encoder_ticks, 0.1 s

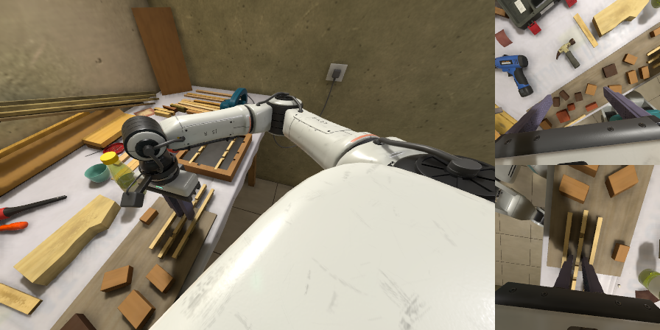R joints 77 32 -79 109 -99 97 -41, 412 -108 31, 0 0 -100, 90 44 0, 22. L joints 117 74 -84 120 113 -112 51, 330 330 226, 0 0 -100, 0 -100 0, 128. Torso joints 359. Base. Camera 125 -59 460, 48 -51 -71, -73 -68 0
2923,2417,1150,3287,922,3155,1583,22,3374,2888,1088,3415,3337,771,2631,128,359,0,0,2048

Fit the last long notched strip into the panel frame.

2915,2418,1144,3287,912,3146,1581,22,3374,2888,1088,3415,3337,771,2632,128,359,0,0,2048
